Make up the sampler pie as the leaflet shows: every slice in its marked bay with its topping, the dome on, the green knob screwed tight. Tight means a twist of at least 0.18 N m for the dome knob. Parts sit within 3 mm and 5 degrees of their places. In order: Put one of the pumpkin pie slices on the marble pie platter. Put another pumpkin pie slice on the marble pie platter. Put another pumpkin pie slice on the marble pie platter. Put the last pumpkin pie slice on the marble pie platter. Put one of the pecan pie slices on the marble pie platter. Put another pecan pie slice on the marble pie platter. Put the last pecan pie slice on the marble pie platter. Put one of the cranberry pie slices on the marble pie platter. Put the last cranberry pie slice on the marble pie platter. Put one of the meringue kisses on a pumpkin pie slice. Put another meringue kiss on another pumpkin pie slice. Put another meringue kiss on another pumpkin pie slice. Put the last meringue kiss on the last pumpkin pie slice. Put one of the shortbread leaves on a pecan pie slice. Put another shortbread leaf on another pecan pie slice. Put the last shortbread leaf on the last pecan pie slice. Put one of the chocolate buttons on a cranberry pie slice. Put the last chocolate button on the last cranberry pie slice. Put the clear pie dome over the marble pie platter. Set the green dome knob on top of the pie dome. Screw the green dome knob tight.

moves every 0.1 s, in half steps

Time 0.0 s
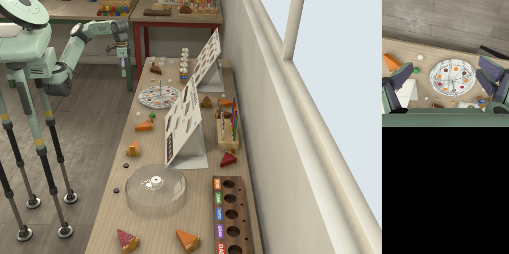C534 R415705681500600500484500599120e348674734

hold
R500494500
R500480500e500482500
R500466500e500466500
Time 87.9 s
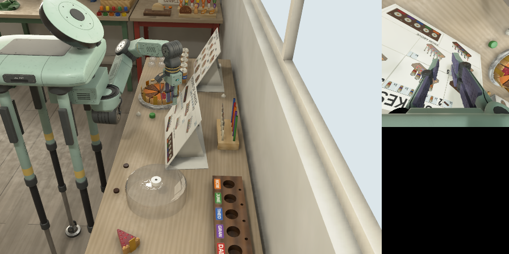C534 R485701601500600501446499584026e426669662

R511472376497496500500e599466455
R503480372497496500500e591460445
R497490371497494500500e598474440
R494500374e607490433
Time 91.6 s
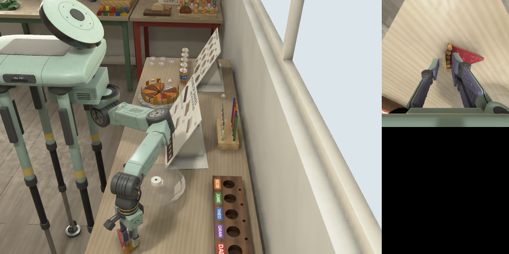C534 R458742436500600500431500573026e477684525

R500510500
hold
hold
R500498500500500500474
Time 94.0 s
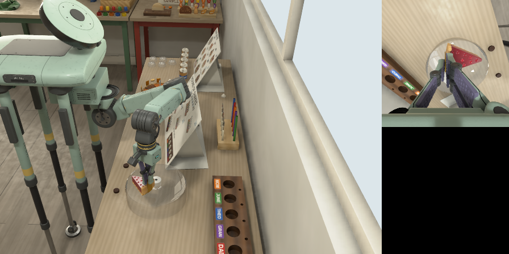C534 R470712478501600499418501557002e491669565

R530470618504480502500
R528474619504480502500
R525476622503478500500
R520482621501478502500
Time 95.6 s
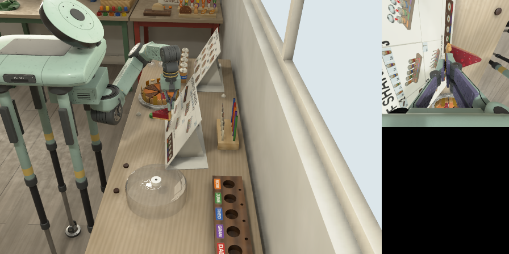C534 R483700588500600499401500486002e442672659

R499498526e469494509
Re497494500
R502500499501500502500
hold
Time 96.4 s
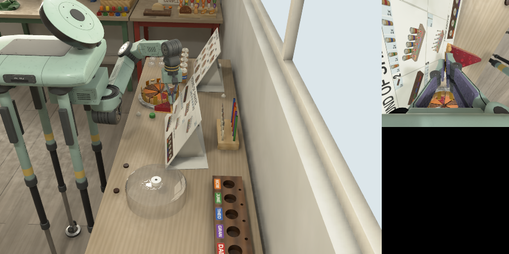C534 R484700604500600500403500474002e428672663

R502494624500474500500e400494511
R500498621502474499500e418502508
R498500622503476500500e423492498
R496502624503476500500e434494495
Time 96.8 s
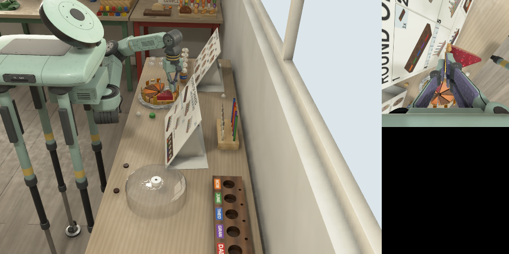C534 R484700631499600500410499456002e409672665

R496504626502474499500e449508499
R495506625502476499500e458504497
R494508628501476502500e465494494
R495508625503476500500e477492493
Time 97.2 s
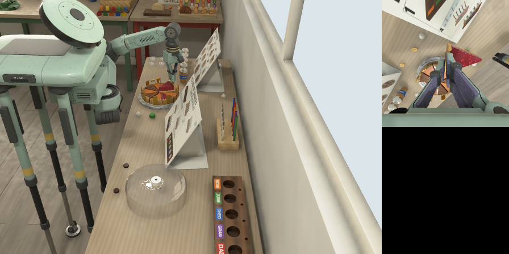C534 R482701656499600499419499442002e399673664

R495508622502478499500e489500499
R495508625502478499500
R495510622503480500500
R495514625503480500500
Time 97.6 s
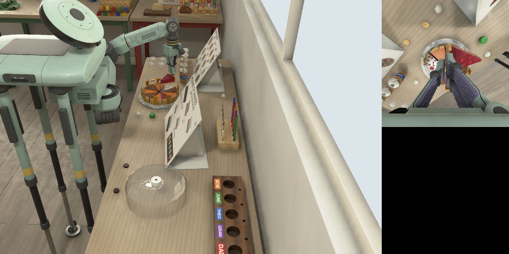C534 R481703686500600499431499428002e399674665

R494516623503480500500
R491520620503482500500
R488530620503484500500
R488548600503486500500
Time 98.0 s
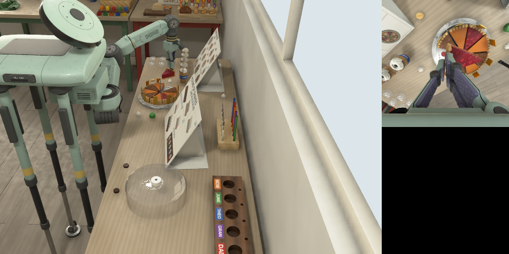C534 R478709713499600499441499419002e406677667

R487566578503488500500
R492584552503488498500
R498592527502490499500
R500576513
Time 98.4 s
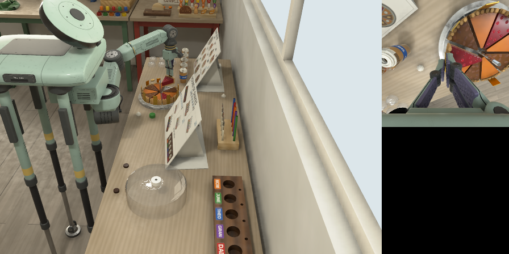C534 R475728723500600499448499415002e406686669

R502548503500498500500
R502524499
hold
hold
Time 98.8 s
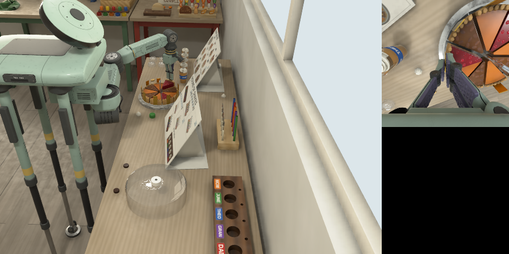C534 R476732723500600500448500414002e405689670

R502514499
R502526499
R500528500
R500520500
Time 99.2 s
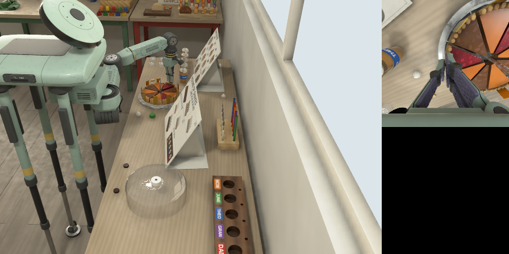C534 R476737723500600500448500414002e404691670

R500512500
R500506500502500499510
hold
hold
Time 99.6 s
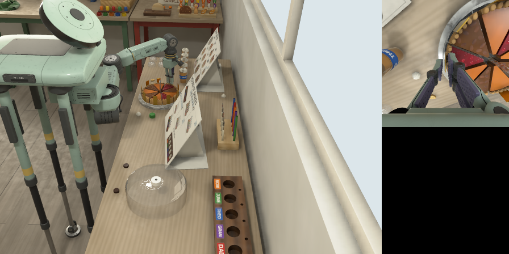C534 R476738723500600500448501414015e403692670

R500502500
hold
hold
hold
R499482498
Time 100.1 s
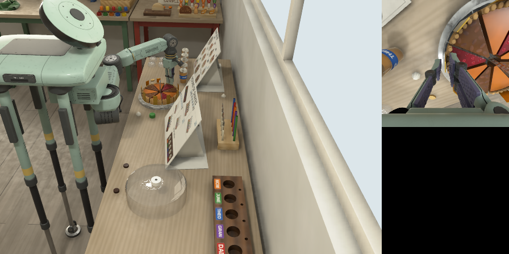C534 R476739723500600500448500414016e403692671

R504466495500500500507
R518456481
R535456463500502500523
R552466443498504501500
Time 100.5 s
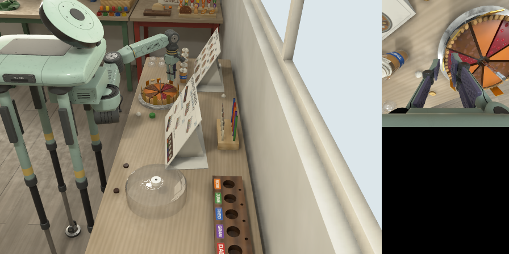C534 R480730719501600500448501415027e405688670

R565474427500506503516
R572486420501506502500
R572492420500506500500
R565494427499506498500
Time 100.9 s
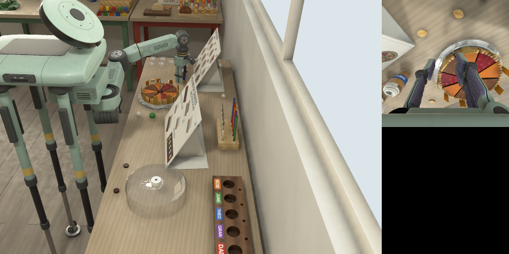C534 R495726702499600501444500417043e413685669

R558496438
R542498456
R527498469
R513498485
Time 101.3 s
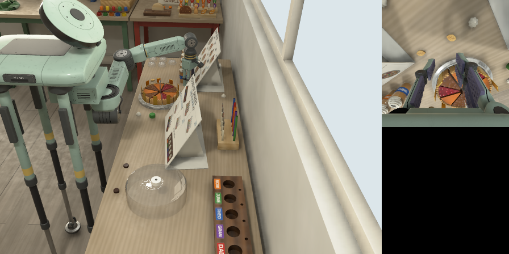C534 R505725691500600500443500418043e419684669

hold
hold
hold
hold
B500501500
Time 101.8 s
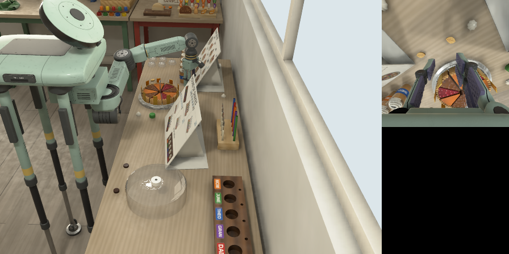C534 R505725691500600500443500418043e420684669

B500505500
B500512501
B500520501
B500528501
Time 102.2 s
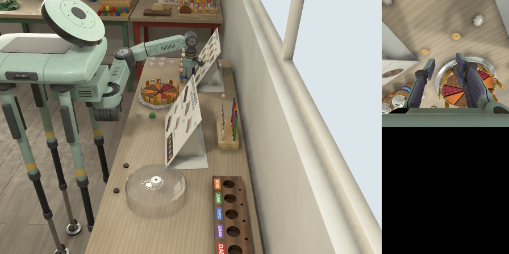C534 R505725697500600500443500418043e420684674

B500533501
B500536502
B500536502
B499533501
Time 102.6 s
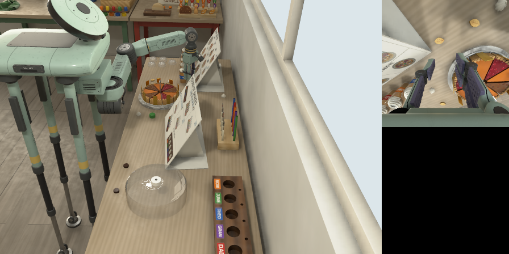C534 R505725714500600500443500418043e419684689

B499529501
B500523501
B500516501
B500507500
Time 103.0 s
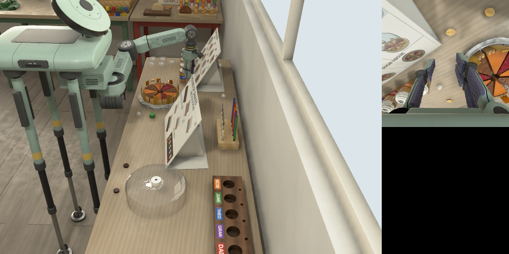C534 R504726724500600500444500417043e419684700

hold
hold
hold
hold
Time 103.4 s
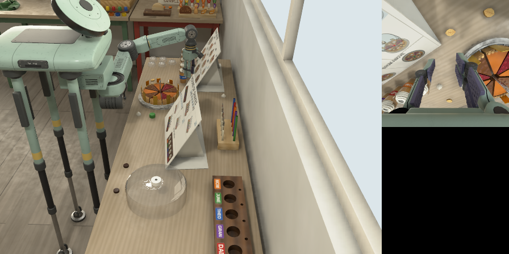C534 R504725723500600500444500417043e419684700

hold
hold
R511504484
R520510464
R535518440500502500500
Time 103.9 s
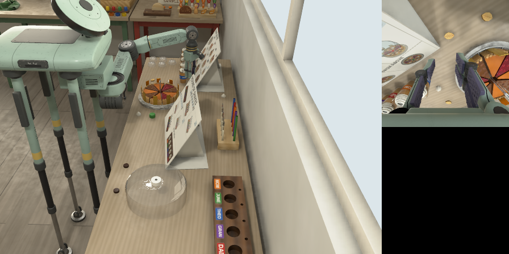C534 R507726719500600500444500417043e420685700

R548522425
R562526423500504500500
R572528430500506500500
R581530448500508500500
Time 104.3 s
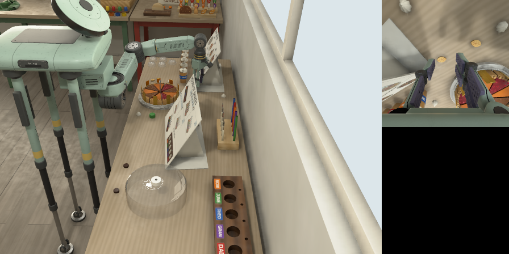C534 R520732703500600500441500419043e431686699

R590532469500508500500
R598532496499506498500
R597530519499506498500
R594528534500506500500
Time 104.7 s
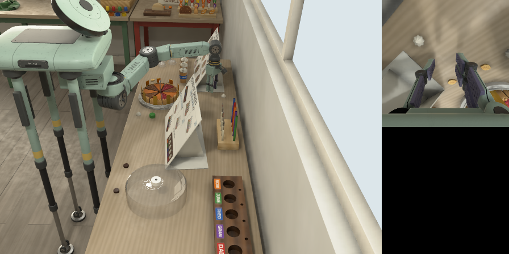C534 R540739701499600499437499422043e452690693

R586524540502506499500
R564518534
R540510522
R521502514
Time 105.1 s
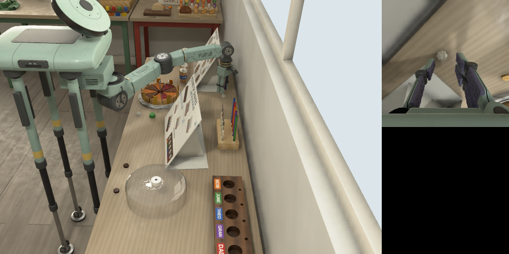C534 R555743708499600499435499424043e470693681

hold
hold
hold
R498516501
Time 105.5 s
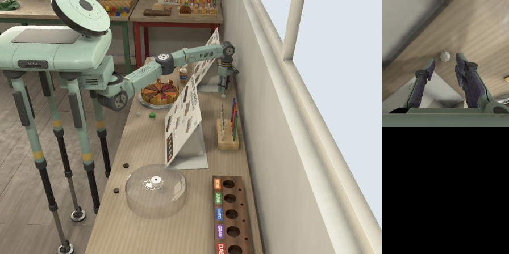C534 R556743709500600500435500424043e470693681

R497534502
R498542504
R501536502
R500524500
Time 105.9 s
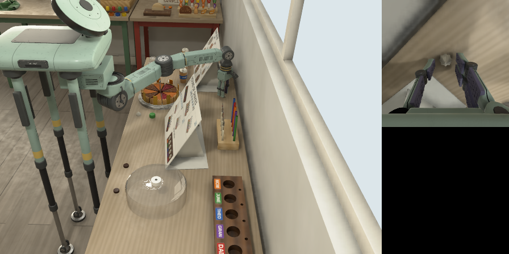C534 R555750709500600500435500424043e469697682

R500514500
hold
hold
R500500500500500500479
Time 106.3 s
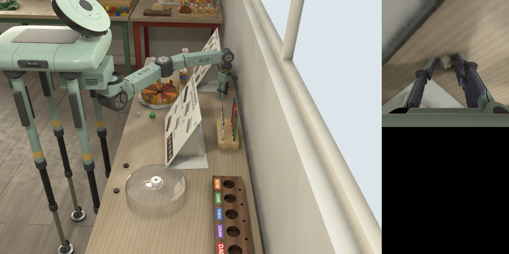C534 R555752709500600500435500424043e469698683

hold
hold
hold
hold
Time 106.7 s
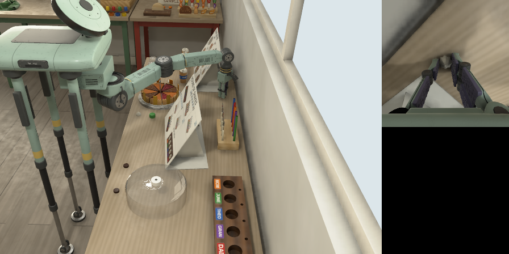C534 R555752709500600500435500424025e469698683

hold
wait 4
R499500498
hold
hold
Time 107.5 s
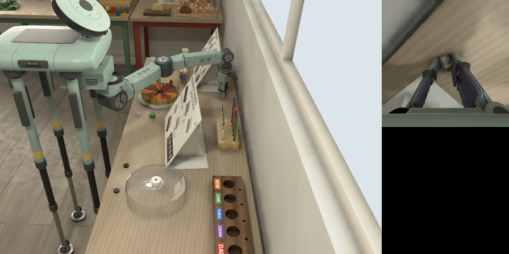C534 R555752709500600500435500424024e469698683

hold
R499480498
R492460496
R466446486
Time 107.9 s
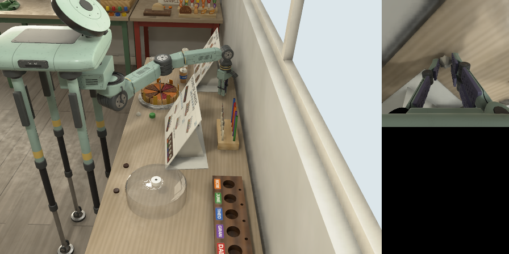C534 R554747708500600500435500424024e468696683

R438446475500498500500
R415450464499494498500
R397460458500492500500
R391470453498492501500
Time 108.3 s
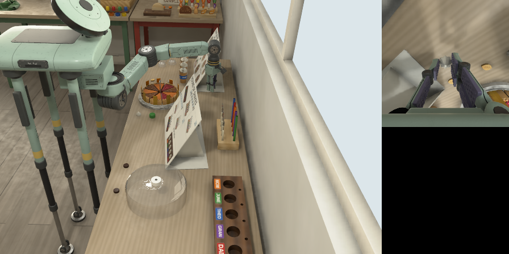C534 R534737700501600502438502421024e447689694

R388474452497492502500
R385476455497490502500
R387476461497490502500
R382476467497490502500
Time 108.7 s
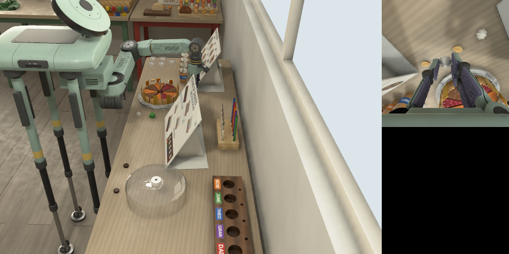C534 R513732691501600501443502418024e423684700

R379476477497490502500
R386480496497492502500e393502499
R394486513497494502500e400510494
R411506522497494502500
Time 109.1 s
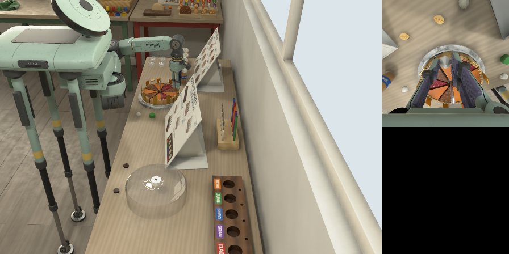C534 R485728690501600501449501414024e399684700

R431526522
R463538514500498503500
R485538507
R497522502
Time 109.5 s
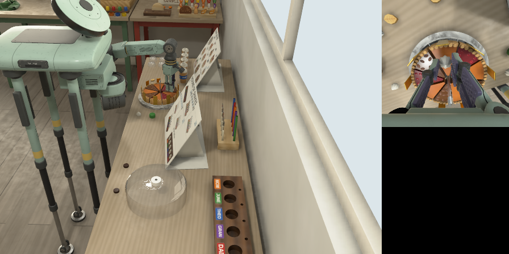C534 R478734693500600501450501413024e389689699

hold
hold
R500500500
R500502500
R500510500500498500500
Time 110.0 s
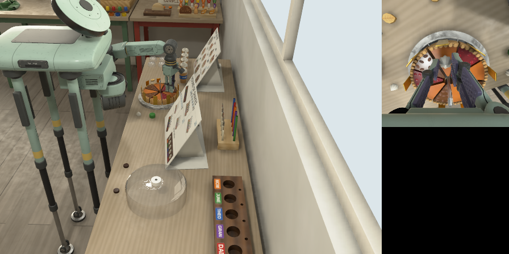C534 R478736693500600501450500413024e389689699

R500518503499496498500
R500520503
R500518500
R499514498
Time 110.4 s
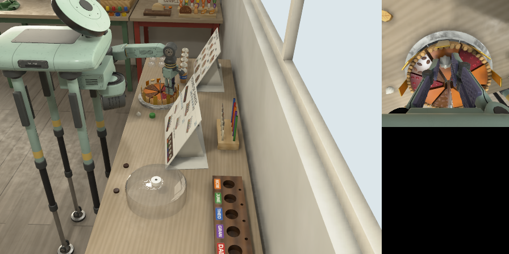C534 R478740693501600500452500412024e388691699

R500508500500500500508
hold
hold
hold
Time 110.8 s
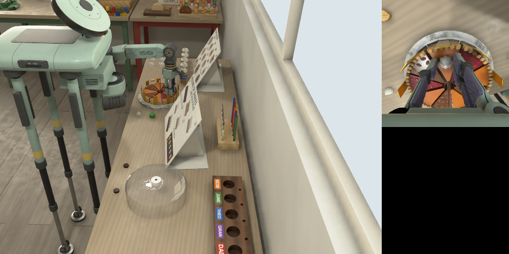C534 R478741693501600500452500412032e388692699

hold
hold
R500480500
R500460503500500500503
R498446517
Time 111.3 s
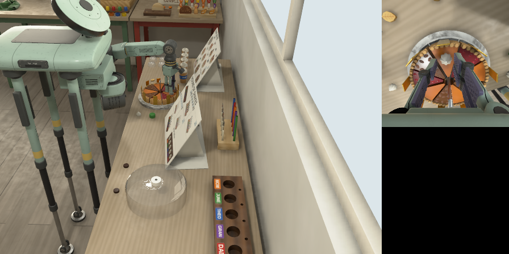C534 R478735694501600500452500412035e388690699

R496442538500500500508e500460490
R494454570e498468491
R492472594501502502504
R491488610
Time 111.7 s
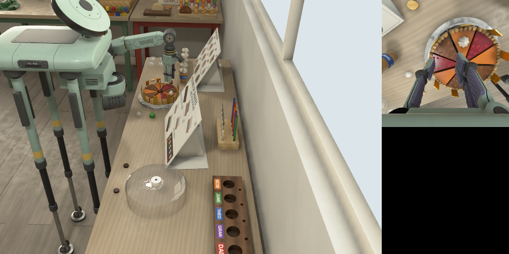C534 R476726711500600500451500413043e388684697

R492500617500502500500
R490508619
R490512621503502500500
R491524613
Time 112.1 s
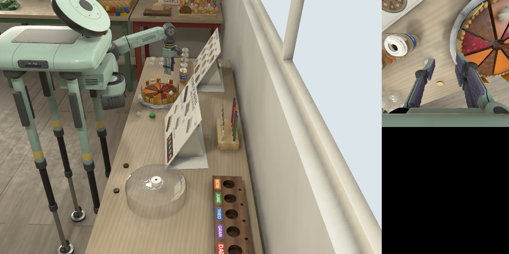C534 R474727737500600499450499413043e393687699

R491536600503502500500
R494550580
R495562556
R497558530
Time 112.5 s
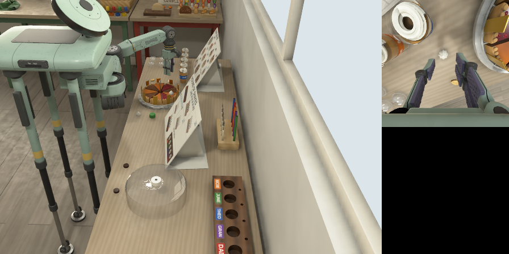C534 R472739752500600499449499414043e399692701

R500544510
R501524502
hold
hold
hold
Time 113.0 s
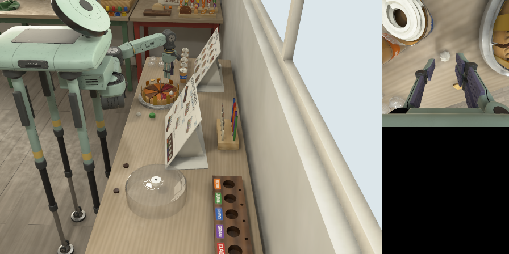C534 R472743753500600500449500414043e399695702

R500516500
R500534500
R500540500
R500536500
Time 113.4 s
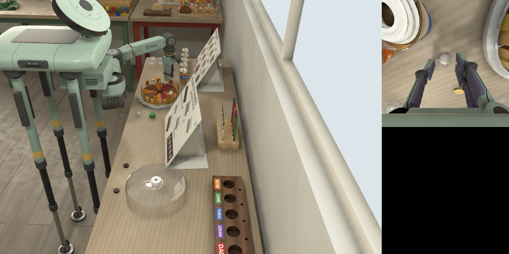C534 R472749753500600500449500414043e398698702

R500524500
R500514500
hold
hold
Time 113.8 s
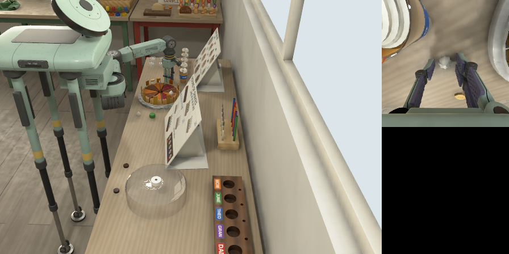C534 R472752753500600500449500414043e398699702

R500500500500500500479
hold
hold
hold
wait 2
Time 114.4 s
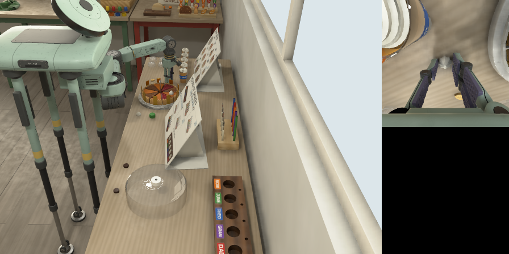C534 R472752753500600500449500414026e398699702

hold
hold
hold
hold
R500480500500498500500
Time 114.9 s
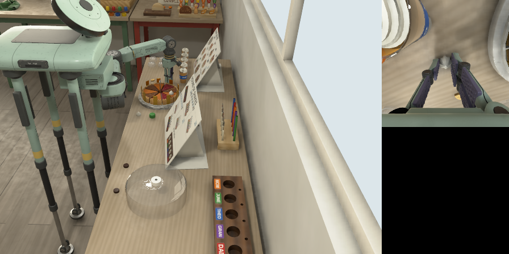C534 R472752753500600500449500414024e398699702

R500460500500496500500
R500454500500494500500
R500460500500492500500
R500476500500494500500
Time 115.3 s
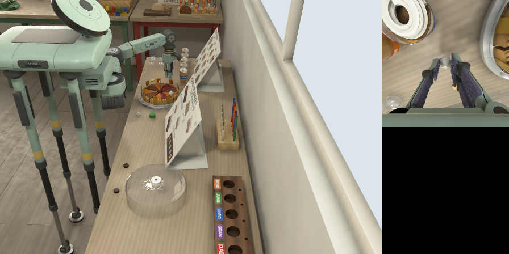C534 R472743753500600500454500411024e399695702

hold
hold
hold
B496498504
B486494514
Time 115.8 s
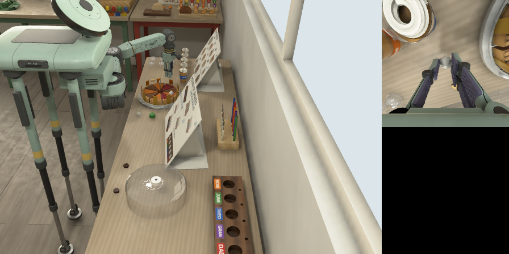C534 R472742753500600500454500411024e398694702

B473489527
B461484540
B453480548
B450479551
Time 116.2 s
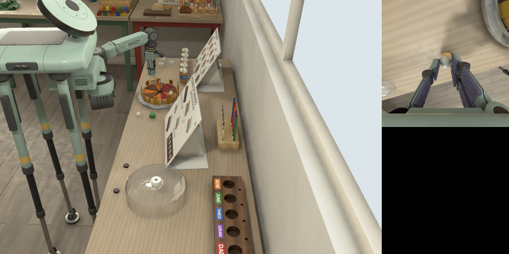C534 R439743759500600500465500406024e372694699

B451480549
B457482544
B468486533
B481492520
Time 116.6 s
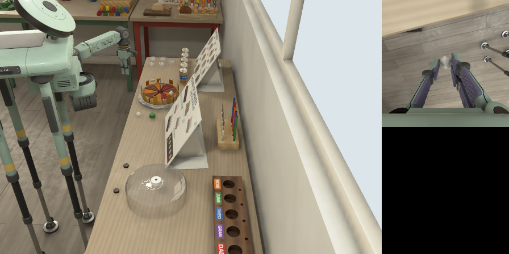C534 R400742760501600500478500403024e341694692

hold
hold
hold
hold
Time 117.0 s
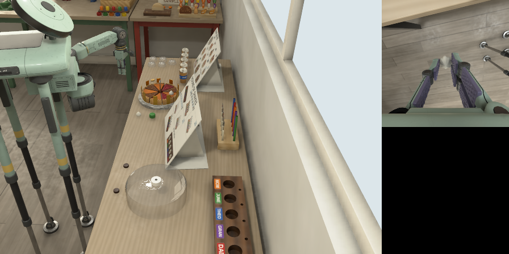C534 R397743760500600500478500402024e339694692

hold
hold
hold
hold
R506486495
